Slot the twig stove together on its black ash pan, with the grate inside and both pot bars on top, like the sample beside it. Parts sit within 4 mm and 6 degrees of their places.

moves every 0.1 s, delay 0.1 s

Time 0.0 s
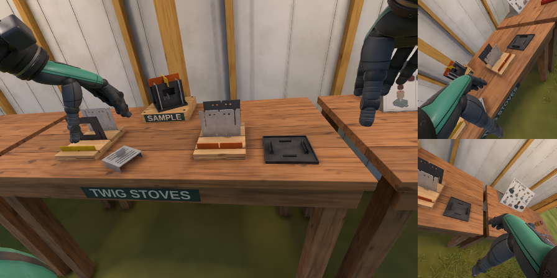C531 R561529317499600500553500585096t515488623i521606624m504606625r487607622l472604602e600510235 L444536337500600499448499415096t515512623i521394624m504394625r487393622l472396602e386544275 E532521

hold
R500496499 L500497499
R499489498e498489497 L499490498e503498505
R499480498501500500500e496478494 L499481498501500500500e503492506
R498472498e494471492 L499473498e503484506
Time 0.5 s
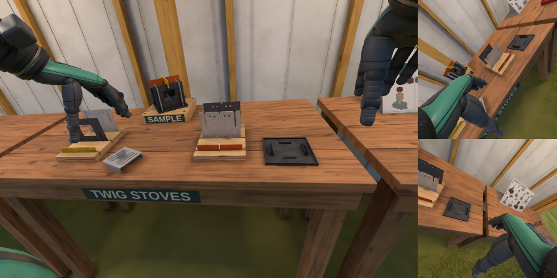C530 R561529318499600500553500585096t515488623i521606624m504606625r487607622l472604602e600512235 L444536338500600499448499415096t515512623i521394624m504394625r487393622l472396602e387547277 E532521

R499473498e493474494 L498474498e503481506
R500475500e494475495 L499474500e502480504
R501479501e495476495 L500478501e501479501
R500480501e495475494 L501478501e500478500
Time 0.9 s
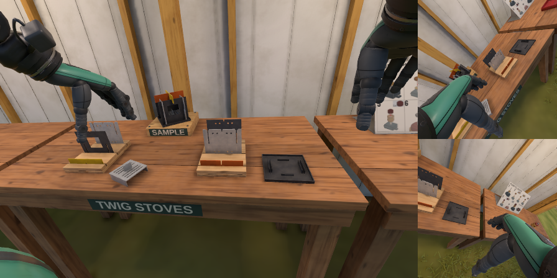C528 R564528322499600501553500585096t515488623i521606624m504606625r487607622l472604602e600511237 L447536342500600500447500415096t515512623i521394624m504394625r487393622l472396602e392550284 E532521

R500480500e495476495 L500480500e500480500
R501481500e495479496 L500481500e501482501
R501483500e496481497 L500483501e501484500
R501484501e496480497 L501482501e502483501
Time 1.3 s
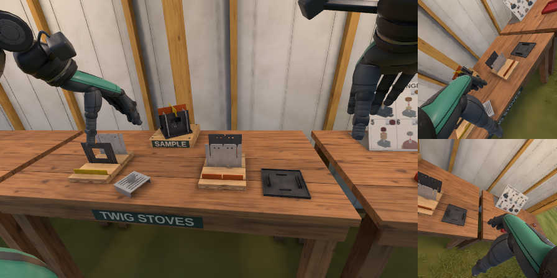C526 R567530325499600501553500585096t515488623i521606624m504606625r487607622l472604602e600511238 L450538347500600500447500415096t515512623i521394624m504394625r487393622l472396602e394551288 E532521

R501486501500500500500e496480497 L500485501e503486500
R501492501e498486498 L500491500499499500500e504493502
R500499501e499494499 L500498500e504500502
R500503501499500500500
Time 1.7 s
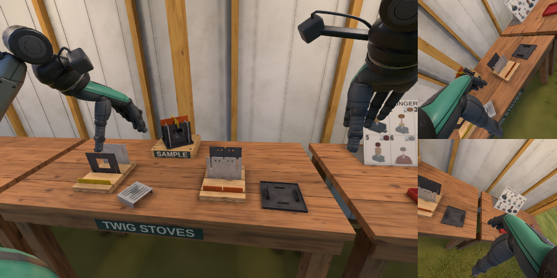C525 R569535329499600501554500584096t515488623i521606624m504606625r487607622l472604602e601513240 L452542350500600499447499415096t515512623i521394624m504394625r487393622l472396602e397555292 E532521

hold
hold
hold
B500502502
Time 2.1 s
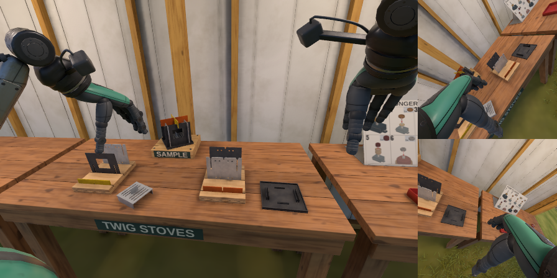C525 R569535329499600500554501584096t515488623i521606624m504606625r487607622l472604602e600513240 L452542350500600499447499415096t515512623i521394624m504394625r487393622l472396602e398555292 E532521

R500498499 B501509508
B502518516
B503529525
B504538533
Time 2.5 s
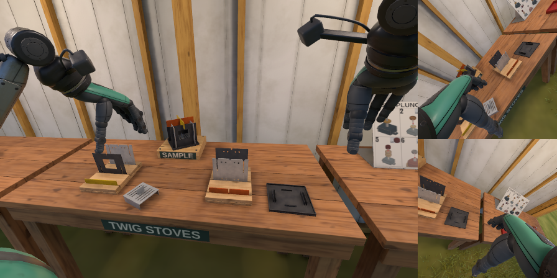C525 R569535329499600500554500584096t515488623i521606624m504606625r487607622l472604602e601513239 L452542350499600499447499415096t515512623i521394624m504394625r487393622l472396602e398555293 E532521

B505546540
B505551546
L499500500 B505556550
B505559552
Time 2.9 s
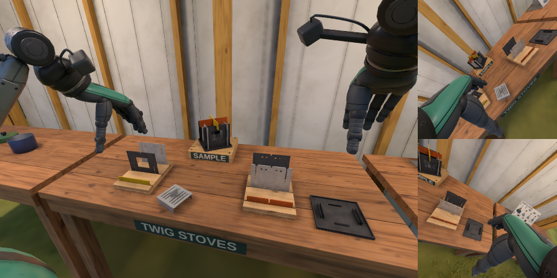C525 R569535329499600500554501584096t515488623i521606624m504606625r487607622l472604602e603513236 L452542350500600499447499415096t515512623i521394624m504394625r487393622l472396602e401555292 E532521

B505560553
B505559553
B505556551
B505552546
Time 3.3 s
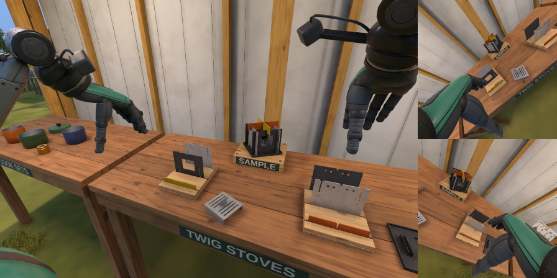C525 R569535329499600500554501584096t515488623i521606624m504606625r487607622l472604602e604513235 L452542350500600499447499415096t515512623i521394624m504394625r487393622l472396602e402555292 E532521

B505546541
B504539535
B503531528
B502522519
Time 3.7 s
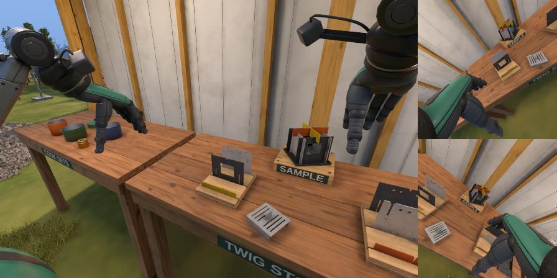C525 R569535329500600499554501584096t515488623i521606624m504606625r487607622l472604602e603512237 L452542350500600499447499415096t515512623i521394624m504394625r487393622l472396602e400555292 E532521

B502511510
B503506506
B509511512
B517523524
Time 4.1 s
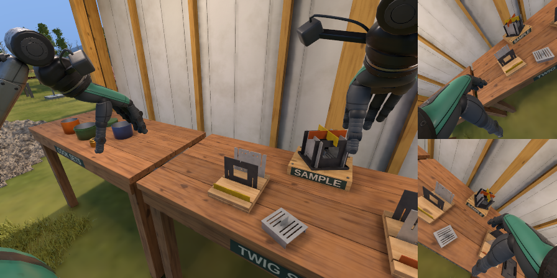C525 R569535329500600500554500584096t515488623i521606624m504606625r487607622l472604602e601513240 L452542350500600499447499415096t515512623i521394624m504394625r487393622l472396602e398556292 E532521

B525536537
B530546546
B534552552
B535553554
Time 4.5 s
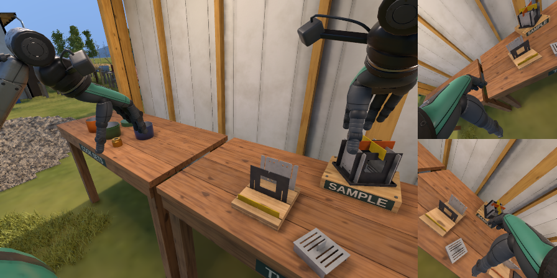C525 R569535329499600500554501584096t515488623i521606624m504606625r487607622l472604602e602513234 L452542350499600499447499415096t515512623i521394624m504394625r487393622l472396602e400555291 E532521

B534551552
B530545548
B525538540
B519528530
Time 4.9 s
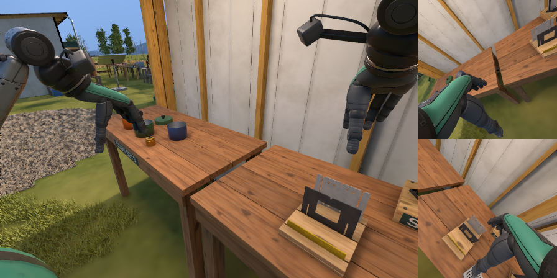C525 R569535329499600499554501584096t515488623i521606624m504606625r487607622l472604602e602512235 L452542350500600499447499415096t515512623i521394624m504394625r487393622l472396602e400555291 E532521

B512517517
hold
hold
hold
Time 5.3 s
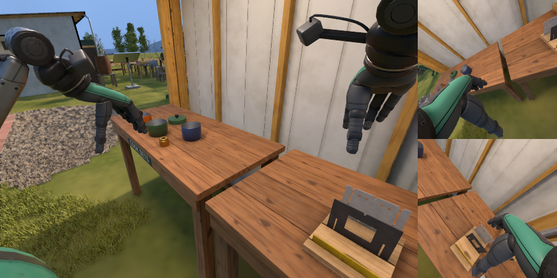C525 R569535329500600499554501584096t515488623i521606624m504606625r487607622l472604602e601512239 L452543350500600499447499415096t515512623i521394624m504394625r487393622l472396602e398555291 E532521

hold
hold
hold
hold
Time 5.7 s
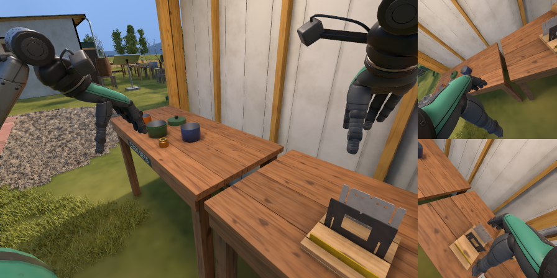C525 R569535329499600500554500584096t515488623i521606624m504606625r487607622l472604602e601513240 L452542350500600499447499415096t515512623i521394624m504394625r487393622l472396602e398555292 E532521

hold
hold
hold
E499500
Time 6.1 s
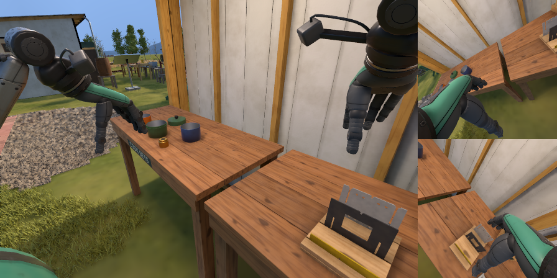C525 R569535329499600500554500584096t515488623i521606624m504606625r487607622l472604602e600513240 L452542350500600499447499415096t515512623i521394624m504394625r487393622l472396602e397555293 E532521

E488501
E466504
E436507
E404510
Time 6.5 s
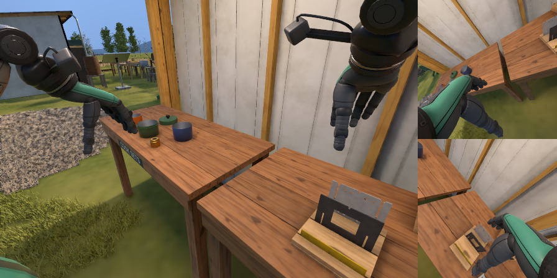C525 R561535333499600500548501588096t515488623i521606624m504606625r487607622l472604602e599512246 L443542346500600499454499411096t515512623i521394624m504394625r487393622l472396602e393555285 E528521

E376513
E353515
E339517
E332517
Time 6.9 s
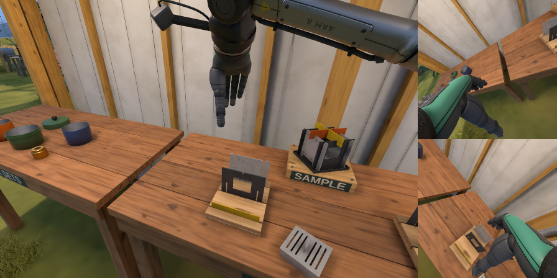C529 R500533348500600500499500600096t515488623i521606624m504606625r487607622l472604602e576510291 L391540301500600499503499400096t515512623i521394624m504394625r487393622l472396602e377553223 E499524

E335517
E347516
E367514
E394511
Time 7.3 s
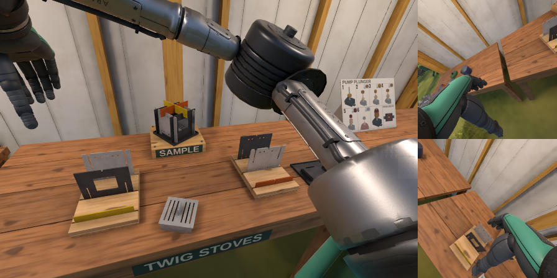C532 R423531319500600499436500577096t515488623i521606624m504606625r487607622l472604602e518509322 L367539214501600499565499424096t515512623i521394624m504394625r487393622l472396602e405552145 E460528

E426508
hold
hold
hold
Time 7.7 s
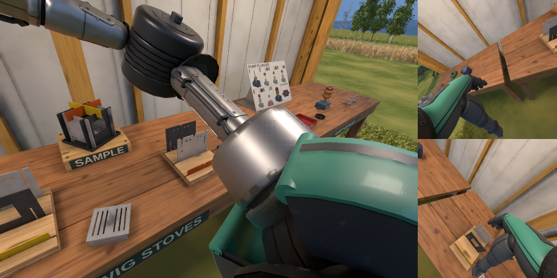C533 R398531290500600499416500553096t515488623i521606624m504606625r487607622l472604602e487509321 L377538173501600500585499448096t515512623i521394624m504394625r487393622l472396602e434551118 E442530

hold
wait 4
R500501499499500500500
R501502496496500500500
R502504492493499500500
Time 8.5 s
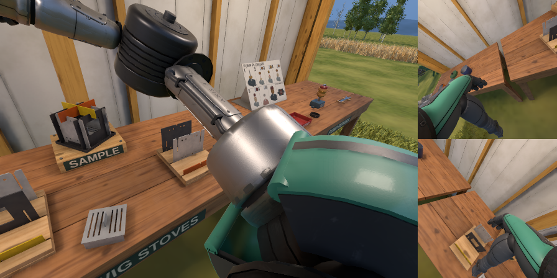C533 R397531288500600499415501552096t515488623i521606624m504606625r487607622l472604602e486509321 L377538171501600500586499449096t515512623i521394624m504394625r487393622l472396602e436551118 E441530

R502506489489499499500e504501504
R503507485486500499500e503502504
R504506482482500499500e505503506
R506506477479500498500e505506507
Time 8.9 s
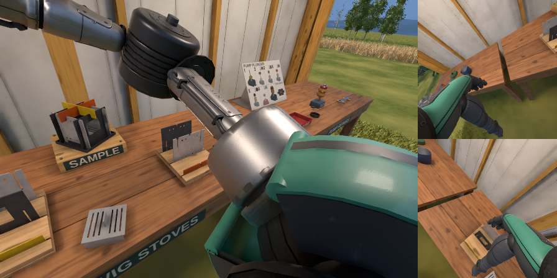C533 R398533283501599485415509551096t515488623i521606624m504606625r487607622l472604602e487510323 L377538171501600500586499449096t515512623i521394624m504394625r487393622l472396602e436551118 E441530

R507505475475501497500e506507508
R509501472472502496500e507508509
R510497470469503495500e508510510
R512492469465504494500e507511510
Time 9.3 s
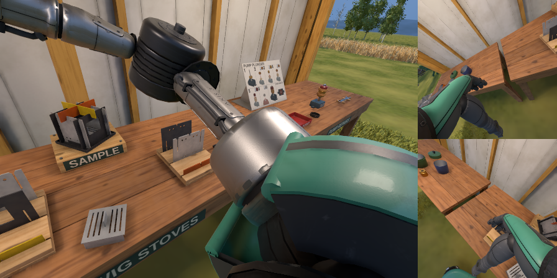C533 R401535271504588452416529546096t515488623i521606624m504606625r487607622l472604602e489512326 L377538171501600500586499449096t515512623i521394624m504394625r487393622l472396602e436551118 E441530

R513486469462506492500e509513511
R513478471460508490500e510512512
R512472476457509487500e512512512
R511465481455510484500e514512512
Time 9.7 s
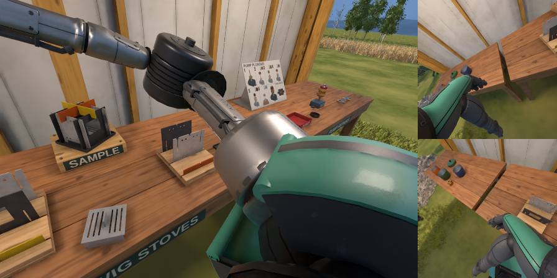C533 R405528257506552415424558530096t515488623i521606624m504606625r487607622l472604602e493517330 L377538171501600500586499449096t515512623i521394624m504394625r487393622l472396602e436551118 E441530

R508461489453511481500e512515511
R505455498452512479500e514514511
R501453509451512476500e515516511
R498454520450512473500e517515511
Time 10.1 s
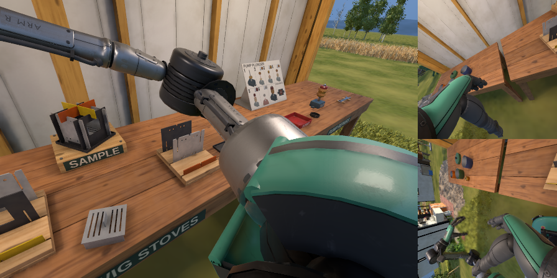C533 R408510251495488401444583493096t515488623i521606624m504606625r487607622l472604602e498523335 L377538171501600500586499449096t515512623i521394624m504394625r487393622l472396602e436552118 E441530

R493458531449512470500e517514510
R490464540449511469500e520513510
R488473548449510467500e520512509
R487484553450510466500e522513509
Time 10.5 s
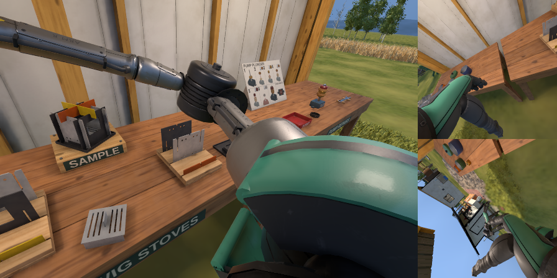C533 R405490264463435434472575441096t515488623i521606624m504606625r487607622l472604602e505528339 L377538171501600500586499449096t515512623i521394624m504394625r487393622l472396602e436551118 E441530

R487496555452509465500e523510508
R489507555453508465500e524508507
R493517553455507465500e527508507
R497527550456507465500e528507506
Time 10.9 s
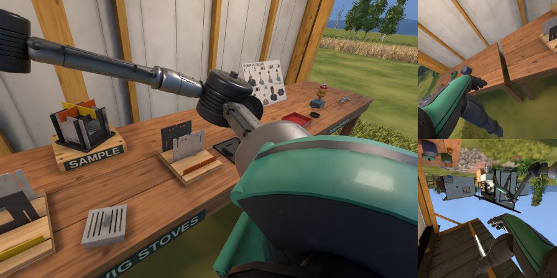C533 R398488289424436490489528405096t515488623i521606624m504606625r487607622l472604602e515532343 L377538171501600500586499449096t515512623i521394624m504394625r487393622l472396602e436552118 E441530

R500536546458508465500e529505505
R504544542459508465500
R509554539461509464500e527504502
R516560537462511462500
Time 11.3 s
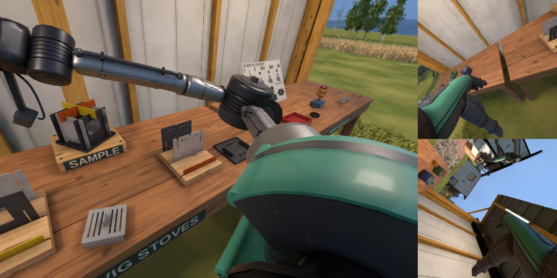C533 R397504309404487525479475405096t515488623i521606624m504606625r487607622l472604602e526534345 L377538171501600500586499449096t515512623i521394624m504394625r487393622l472396602e436551118 E441530

R523564533464513461500
R530563527467513462500
R534558521472512464500
R537552516476511467500
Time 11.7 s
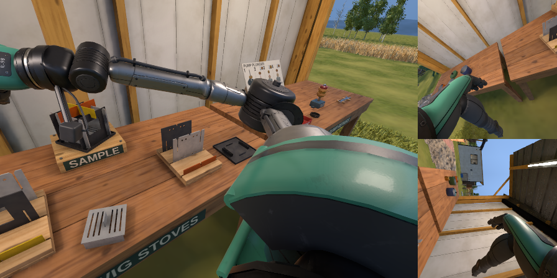C533 R407532323420551531444452433096t515488623i521606624m504606625r487607622l472604602e538534345 L377538171501600500586499449096t515512623i521394624m504394625r487393622l472396602e436551118 E441530

R538545511479510470500e516504497
R538538507482509472500
R537531504485508475500
R535526502487507478500
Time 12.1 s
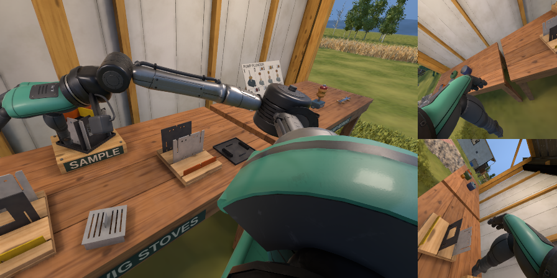C532 R424554328455587517417465456096t515488623i521606624m504606625r487607622l472604602e546536344 L377539171501600500586499449096t515512623i521394624m504394625r487393622l472396602e436552118 E441530

R531520500489506481500
R527516499491504483500
R523512498492503486500
R519508498494503490500
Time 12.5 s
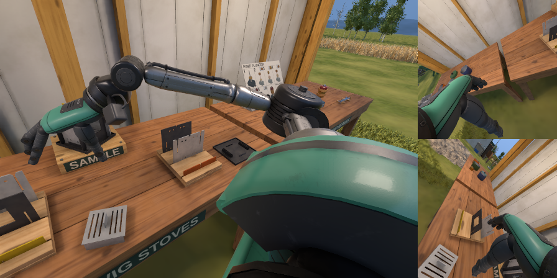C532 R438564327482598504407484468096t515488623i521606624m504606625r487607622l472604602e550536343 L377539171501600500586499449096t515512623i521394624m504394625r487393622l472396602e436552118 E441530

R513505499496502493500
R507503499498501496500
R503501500
R501500500500500499500
